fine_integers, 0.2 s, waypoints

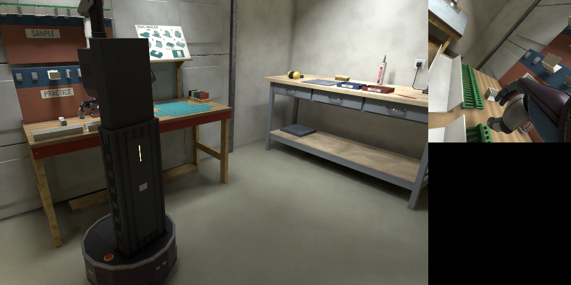R 527 -123 845, 31 23 -92, 75 54 39, 30, tips 13 18 104, 20 61 105, 5 61 105, -9 34 55, -18 33 50. Base. Camera -1180 730 1301, 58 -74 -36, -79 -62 1
52676,-12257,84469,13232,25973,5285,3043,1283,1765,10442,1985,6055,10529,515,6082,10528,-868,3401,5539,-1831,3254,5023,0,0,0

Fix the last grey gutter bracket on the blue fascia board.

52668,-12302,84470,13232,25975,5299,3134,1297,1776,10443,1987,6051,10531,494,6070,10503,-872,3408,5544,-1807,3250,5026,-170,-7423,17
